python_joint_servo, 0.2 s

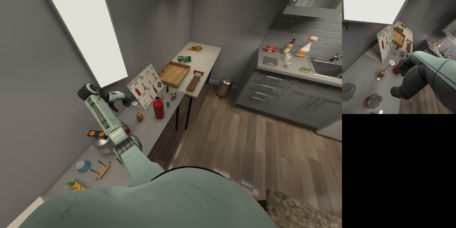R joints -67 45 72 -36 -102 62, 446 593 344, 0 0 -100, 99 -12 0, 51, tips 19 21 149, 27 91 150, 5 91 150, -16 91 145. Torso joints 821. Base. Head 26 52. Camera 95 34 975, 56 27 -78, 44 -90 0
arm.servo_j([-1.178, 0.784, 1.248, -0.635, -1.783, 1.081])
arm.gripper.move(0.051)
arm.move_thumb(0.019, 0.021, 0.149)
arm.move_index(0.027, 0.091, 0.150)
arm.move_middle(0.005, 0.091, 0.150)
arm.move_ring(-0.016, 0.091, 0.145)
torso.move(0.821)
base.move(0.000, 0.000, 0.000)
head.move(0.457, 0.903)

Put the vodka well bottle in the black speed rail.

arm.servo_j([-1.173, 0.786, 1.242, -0.630, -1.779, 1.081])
arm.gripper.move(0.050)
arm.move_thumb(0.020, 0.021, 0.149)
base.move(-0.032, 0.000, -0.003)
